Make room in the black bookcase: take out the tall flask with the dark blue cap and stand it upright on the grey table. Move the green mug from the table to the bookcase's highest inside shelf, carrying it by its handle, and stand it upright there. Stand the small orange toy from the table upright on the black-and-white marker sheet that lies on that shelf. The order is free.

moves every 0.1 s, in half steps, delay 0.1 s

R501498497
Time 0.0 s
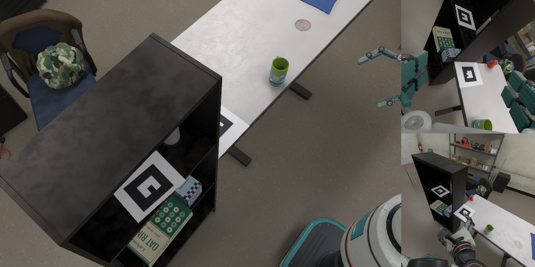C563 R612710400415550485463462585120e655622306

R501502497
R501510497e500512500
R501522497e499528498
R501534497e499538498
R501542497e500540504
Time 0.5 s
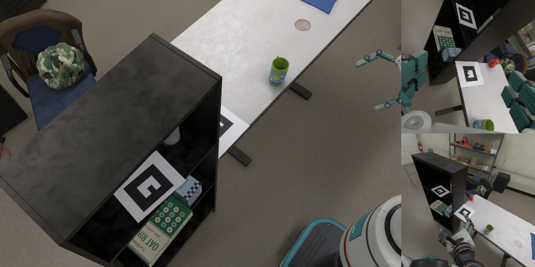C563 R612714399415550485463462585120e655624307

R502548499e501540508
R502544499e500540506
R503538497e500540500
R502536495e499540498
R501536497e500540500
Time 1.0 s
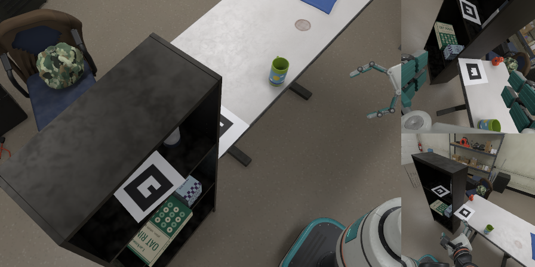C563 R612728399415550485463462585120e655638308

R501538497e500540500
R501538497e500540500
R501536497e500540500
R501534497e499540498
R501536497e499540498
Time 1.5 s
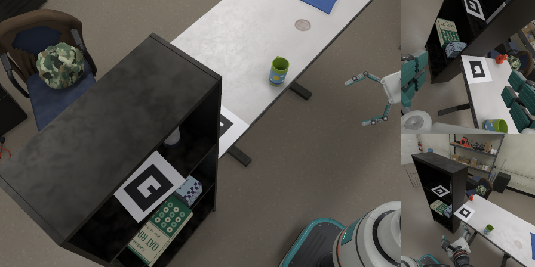C563 R612739399415550485463462585120e655649308

R502538499e500540500
R502538499e500540500
R501534497e498540496
R501524497e498540490
R501512497e499526492
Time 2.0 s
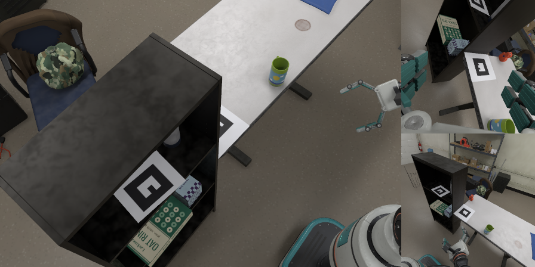C563 R612749400415550485463462585120e655661307

hold
hold
hold
hold
hold
R475494491500504506500
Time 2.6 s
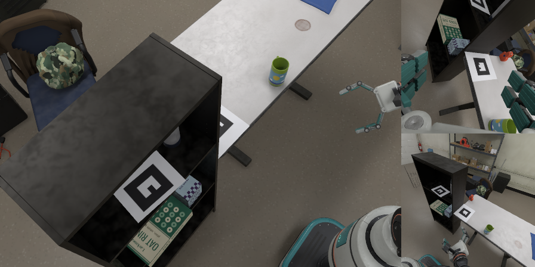C563 R612750399415550485463462585120e655661306

R446488483501510513500
R423484475500514517500
R409478468500518522500
R404476466500520526500
R403474464499520529500
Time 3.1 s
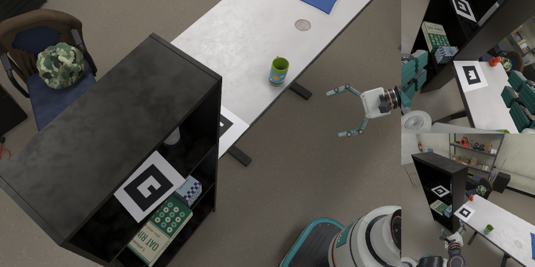C563 R593746394407537496479458588120e656662296

R404472466499520529500
R406472465496520528500
R410470463496520528500
R413468462497520529500
R418470462496520528500
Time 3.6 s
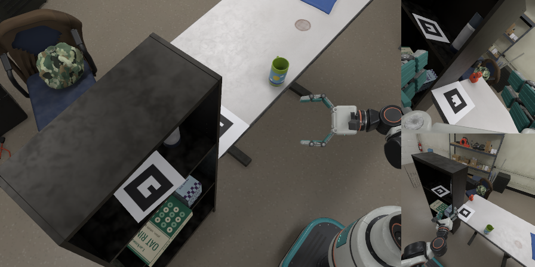C563 R565739385402513513507459591120e664664290

R420470463493518525500
R426470466491516521500
R433470469493514520500
R446468474495512519500
R458466481496512517500
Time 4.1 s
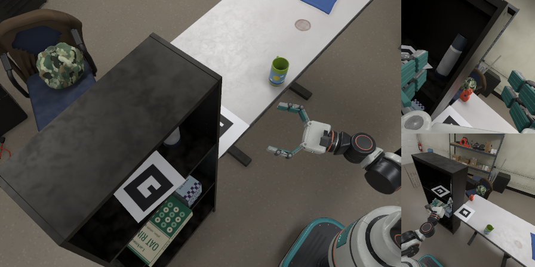C563 R544731376404493529529469590120e668663296

R462470485495510513500
R460480486490510508500
R446496479485508500500
R436506470480504493500
R452504477484502493500
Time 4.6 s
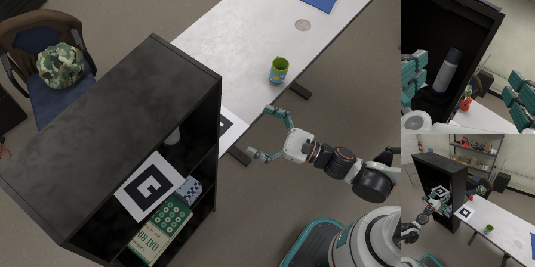C563 R532726371408490538540478589120e668663301

R473498487491500495500
R484494492492500497500
R484494493493500499500
R484498492494500496500
R483498490494500496500
